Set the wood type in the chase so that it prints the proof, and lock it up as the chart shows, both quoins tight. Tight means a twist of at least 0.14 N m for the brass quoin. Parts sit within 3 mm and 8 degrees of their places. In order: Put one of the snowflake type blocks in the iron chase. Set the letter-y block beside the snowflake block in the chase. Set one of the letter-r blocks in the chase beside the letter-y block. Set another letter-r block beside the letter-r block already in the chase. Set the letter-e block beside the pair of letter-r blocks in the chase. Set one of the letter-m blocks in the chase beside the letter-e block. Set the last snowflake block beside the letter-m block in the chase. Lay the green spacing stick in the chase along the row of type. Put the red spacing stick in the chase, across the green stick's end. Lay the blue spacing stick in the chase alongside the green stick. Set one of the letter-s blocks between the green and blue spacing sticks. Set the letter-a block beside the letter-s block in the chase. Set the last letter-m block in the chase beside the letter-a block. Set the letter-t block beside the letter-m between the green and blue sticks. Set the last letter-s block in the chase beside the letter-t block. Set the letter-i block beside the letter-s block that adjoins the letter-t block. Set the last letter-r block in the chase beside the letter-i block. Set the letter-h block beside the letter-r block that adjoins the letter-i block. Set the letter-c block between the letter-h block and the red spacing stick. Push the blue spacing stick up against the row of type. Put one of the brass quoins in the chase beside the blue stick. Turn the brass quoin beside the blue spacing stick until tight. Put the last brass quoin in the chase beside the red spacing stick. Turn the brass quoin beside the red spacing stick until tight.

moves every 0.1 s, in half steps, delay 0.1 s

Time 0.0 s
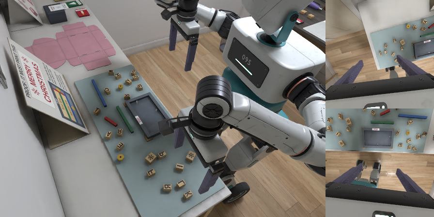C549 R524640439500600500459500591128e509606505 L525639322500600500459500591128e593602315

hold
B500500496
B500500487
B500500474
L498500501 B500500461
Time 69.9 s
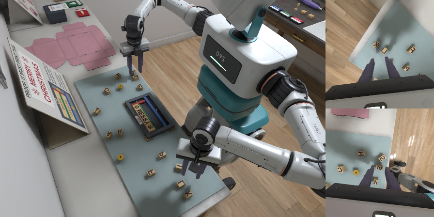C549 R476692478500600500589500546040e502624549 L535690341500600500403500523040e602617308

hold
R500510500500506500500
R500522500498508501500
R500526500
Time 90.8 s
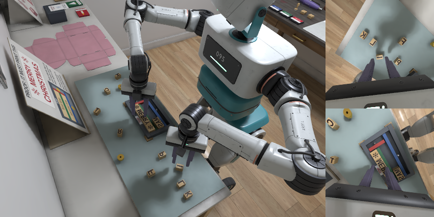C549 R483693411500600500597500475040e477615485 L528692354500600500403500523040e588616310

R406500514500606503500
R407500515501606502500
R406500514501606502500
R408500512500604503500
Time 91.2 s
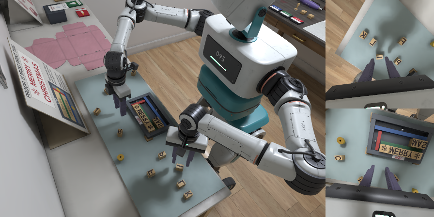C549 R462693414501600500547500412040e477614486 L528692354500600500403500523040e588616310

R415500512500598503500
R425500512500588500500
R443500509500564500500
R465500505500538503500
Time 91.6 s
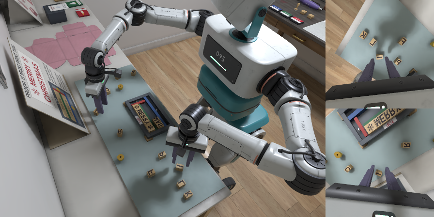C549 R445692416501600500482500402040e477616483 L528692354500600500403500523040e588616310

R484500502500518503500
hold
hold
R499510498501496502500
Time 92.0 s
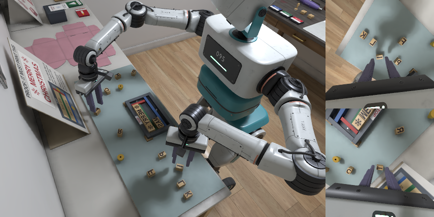C549 R439692417501600500457500410040e477617481 L528692354500600500403500523040e588616310

R497520500
R500526500500496500500
R500526500
R500520500
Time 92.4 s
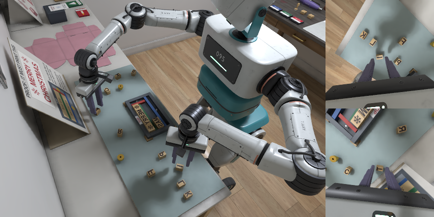C549 R439696417500600500459500409040e477619481 L528692354500600500403500523040e588616310

R500514500
R500508500
hold
hold
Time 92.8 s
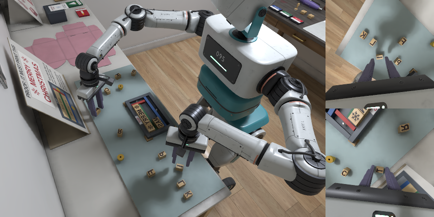C549 R439699417500600500460500408040e477620481 L528692354500600500403500523040e588616310

R500498500500500500483
hold
hold
hold
hold
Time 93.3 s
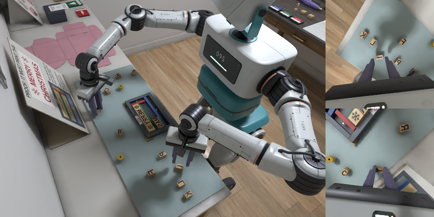C549 R439699417500600500460500408027e477620481 L528692354500600500403500523040e588616310

hold
R500488500
R500474500
R504458499500496500500
R509454498500490500500
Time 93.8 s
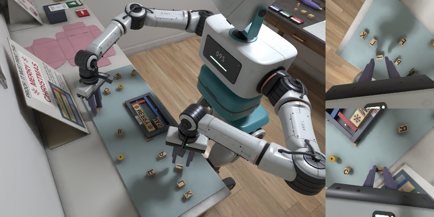C549 R439697417500600500460500409027e477619481 L528692354500600500403500523040e588616310

R524466498500470500500e503474513
R544484498502448499500
R565494494502428499500
R576498493500412500500
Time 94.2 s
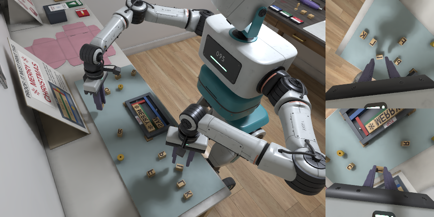C549 R446689417500600501489500401027e478614484 L528692354500600500403500523040e588616310

R581500492499406498500
R583500492500404497500
R583500492502404499500
R582500493502404499500e501494504
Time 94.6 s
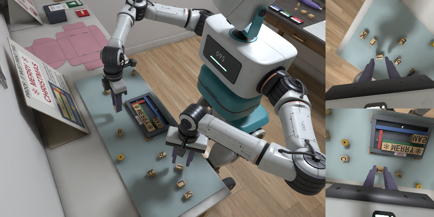C549 R464689415499600500558500418027e477613488 L528692354500600500403500523040e588616310

R582500493500404497500e502494499
R583502492500404497500
R583500492500404497500
R582500493500404497500
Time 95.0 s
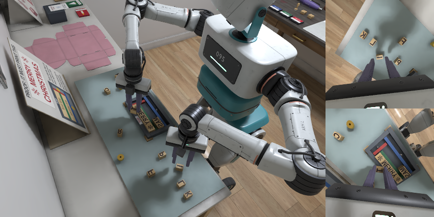C549 R482689414499600500598501479027e478612488 L528692354500600500403500523040e588616310

R576500493499410498500
R566502493500422500500
R547502495500444500500
R529504498502466499500
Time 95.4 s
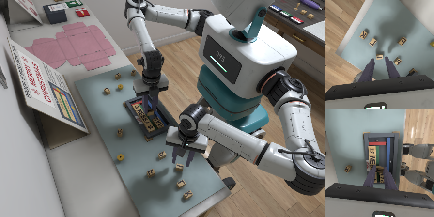C549 R498689412499600500591501541027e478613485 L528692354500600500403500523040e588616310

R514504499500484497500
R504506499
hold
hold
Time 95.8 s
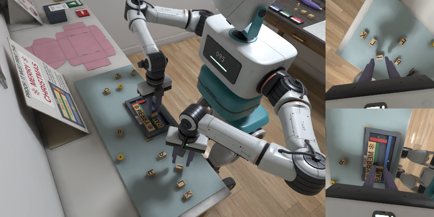C549 R501690412501600500586500551027e478614483 L528692354500600500403500523040e588616310

hold
R500504500e502494496
R500512500
R500520500
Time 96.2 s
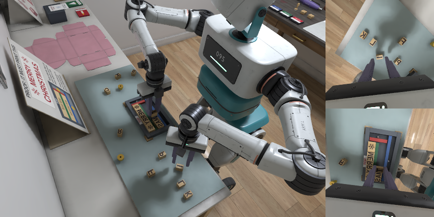C549 R500691412500600500586500551027e478614483 L528692354500600500403500523040e588616310

R502526499498500501500
R502526499
R500522500
R502512499
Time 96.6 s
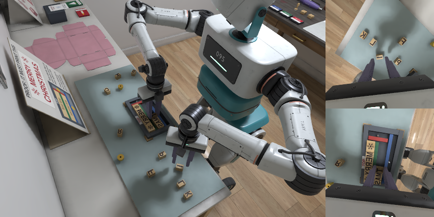C549 R501696412500600500586500551027e477616482 L528692354500600500403500523040e588616310

R502504496500500500514
R500500497500500500506
hold
hold
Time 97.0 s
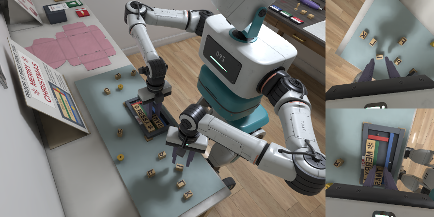C549 R501697411500600500586500551027e477617482 L528692354500600500403500523040e588616310

hold
hold
R500500500
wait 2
R500490500
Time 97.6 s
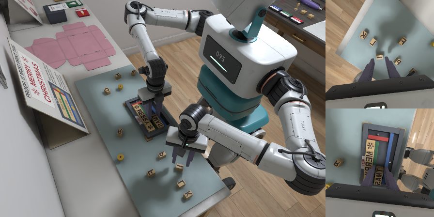C549 R501697411500600499586500551033e477617482 L528692354500600500403500523040e588616310

R500480503500498500507
R494478515500496500500
R486480534500490500500
R474486567500482500500
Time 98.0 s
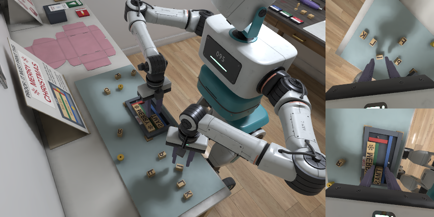C549 R500694414500600499585500553040e477615484 L528692354500600500403500523040e588616310

R463496598501474502500
R456500617502468499500
R453500627502464499500e529508638
R451500631503462500500e543512637
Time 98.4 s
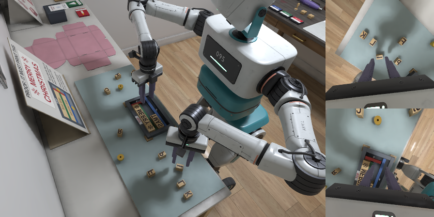C549 R491692436500600499572501569040e478616506 L528692354500600500403500523040e588616310

R450500632503462500500e558518633
R450502632502464499500e570522623
R451502631503464500500e576526608
R452500623501466502500e578526591
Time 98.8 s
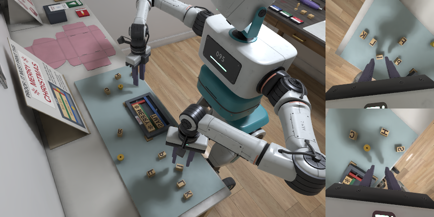C549 R481692465500600499550501587040e491620536 L528692354500600500403500523040e588616310

R458500611503470500500e571520569 L500502500
R468500582503478500500
R480500549503486500500
R490500523
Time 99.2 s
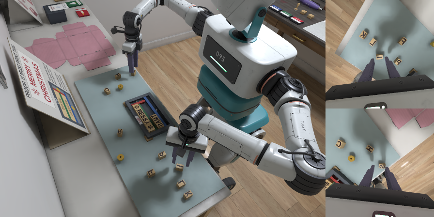C549 R473692485500600499531501595040e506625553 L528692354500600500403500523040e588616310

R496500508
hold
hold
R499510498
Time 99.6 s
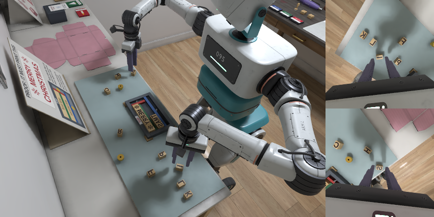C549 R472692487500600500530500595040e508626554 L528692354500600500403500523040e588616310

R499522498
R500526500
R500524500
R500520500
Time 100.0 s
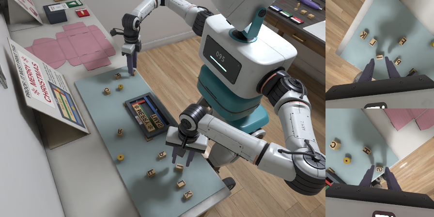C549 R472697487500600500530500595040e507626553 L528692354500600500403500523040e588616310

R499514498
R500508500
hold
hold
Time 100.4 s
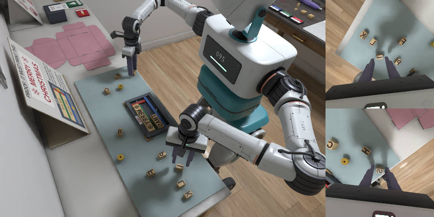C549 R472700487500600500530500595040e507626553 L528692354500600500403500523040e588616310

R500500500500500500483
hold
hold
hold
hold
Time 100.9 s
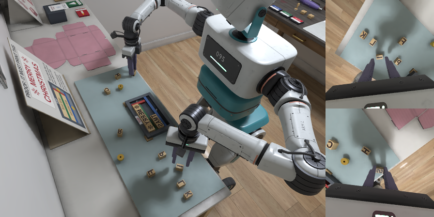C549 R472700487500600500530500595028e507626553 L528692354500600500403500523040e588616310

hold
R500486500
R500472500
R502458496
R504454486500504500500
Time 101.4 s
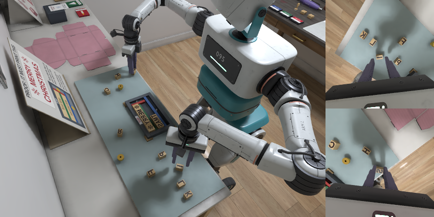C549 R472697487500600500530500595027e507626553 L528692354500600500403500523040e588616310

R513466464500510500500
R521484440500518500500
R529494415500526500500
R538500398500530500500e434472430
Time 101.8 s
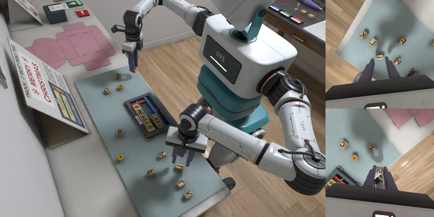C549 R475689480500600500537500593027e503624549 L528692354500600500403500523040e588616310

R541500391500532500500e431466414
R541500388497532500500
R541500388497534500500
R541500388497534500500
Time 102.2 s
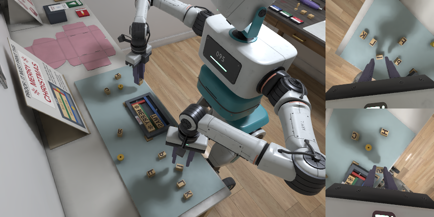C549 R483689456499600501558500582027e488617530 L528692354500600500403500523040e588616310

R540500386497534500500
R539500389497532500500e472482384
R537500396497530500500e484482390
R533500407497528500500
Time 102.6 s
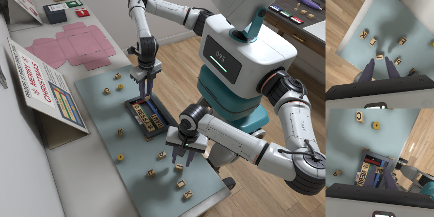C549 R493689432500600501577500564027e478614504 L528692354500600500403500523040e588616310

R523502433497520500500
R513502459497512500500
R506504482
R501506494
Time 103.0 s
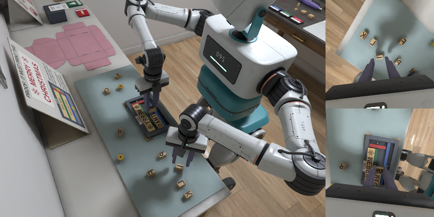C549 R498690416500600500586500552027e478612488 L528692354500600500403500523040e588616310

R498504501500500500500
R498502501
hold
hold
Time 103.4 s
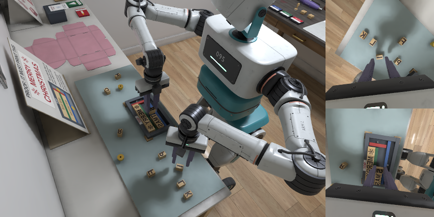C549 R498690416500600500586500551027e478613487 L528692354500600500403500523040e588616310

R500504500
R500512500 L500502500
R500522500 L500510500500502500500
R498528501 L500520500
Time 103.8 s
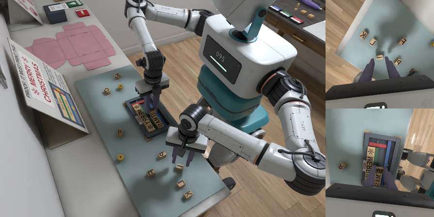C549 R498692416500600500586500551027e477614487 L528693354500600500403500523040e588616310

R500526503 L500526500500502500500
R500520500 L500524500
R500510497 L500520500
R502504496 L500514500
